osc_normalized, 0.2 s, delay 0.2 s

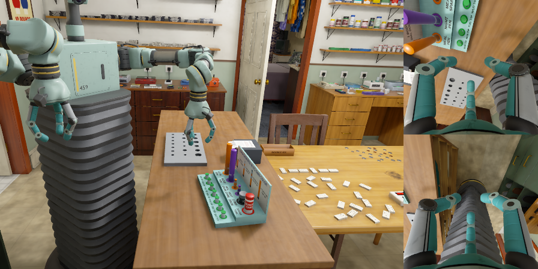R 391 -323 303, 1 1 -100, -95 -32 -1, 43, tips 0 -29 147, 26 15 147, -25 15 146. L 548 109 192, 1 1 -100, 2 -100 -1, 60, tips 0 38 147, 33 -19 147, -33 -19 147. Base. Camera 1080 -676 592, -51 78 -37, 83 56 4

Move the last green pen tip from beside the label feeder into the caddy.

[0.000, 0.000, 0.000, 0.000, 0.000, 0.000, 0.40, 0.000, 0.000, 0.000, 0.000, 0.000, 0.000, 0.000, 0.000, 0.000, -0.038, -0.040, 0.000, 0.000, 0.000, 0.000, 0.16, 0.000, 0.000, 0.000, 0.000, 0.000, 0.000, 0.000, 0.000, 0.000, 0.000, 0.000, 0.000]
